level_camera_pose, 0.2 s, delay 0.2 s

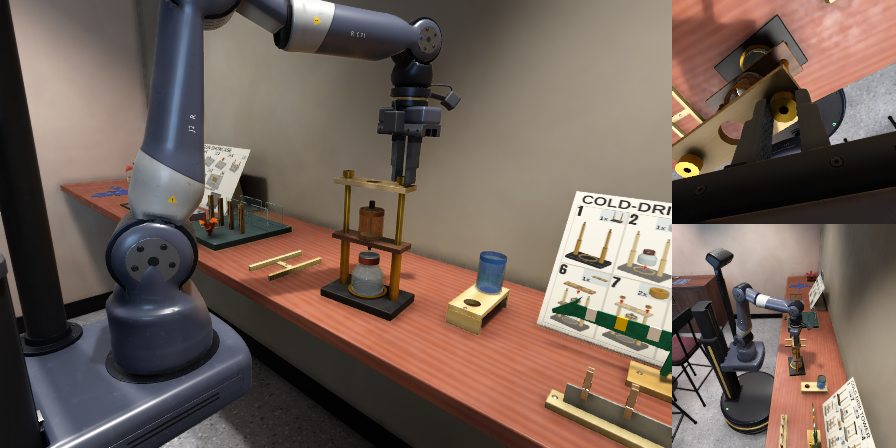R 128 91 674, 0 100 0, 57 0 -82, 23. Base. Camera 360, 1 27 96, 100 -4 0
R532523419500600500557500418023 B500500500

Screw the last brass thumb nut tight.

R532523419500600500561500421038
